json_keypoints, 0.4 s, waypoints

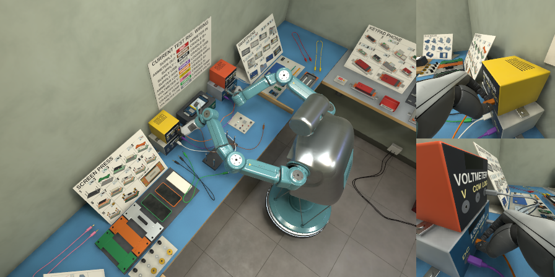R 721 -209 42, 63 -11 -77, -17 -99 0, 0, tips 17 36 124, 16 56 126, 7 45 62. L 803 252 144, 60 -10 -79, -16 -99 0, 0, tips 12 -40 123, 16 -59 125, 6 -45 62. Base. Camera 221 945 1474, 27 -46 -85, -87 -49 -1
{"right": {"points": [645.3, -196.1, 134.3, 722.4, -199.4, 41.9, 718.9, -219.1, 41.9], "thumb": [17.2, 36.4, 123.9], "index": [16.1, 55.5, 125.5], "middle": [6.7, 44.9, 62.4]}, "left": {"points": [730.0, 263.5, 239.1, 801.0, 241.7, 144.2, 804.2, 261.4, 144.2], "thumb": [11.9, -39.5, 123.0], "index": [15.7, -59.0, 125.1], "middle": [6.4, -45.1, 62.3]}, "base": [0.0, 0.0, 0.000]}

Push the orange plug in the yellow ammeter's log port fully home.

{"right": {"points": [642.4, -197.7, 132.8, 720.2, -200.2, 41.0, 716.9, -220.1, 40.9], "thumb": [17.3, 35.1, 123.9], "index": [16.0, 56.6, 125.6], "middle": [6.7, 44.4, 63.2]}, "left": {"points": [726.2, 266.0, 236.6, 797.2, 243.4, 142.1, 800.7, 263.1, 142.1], "thumb": [12.2, -38.4, 123.0], "index": [15.7, -60.2, 125.2], "middle": [6.4, -45.1, 62.2]}, "base": [-0.1, 0.0, 0.000]}
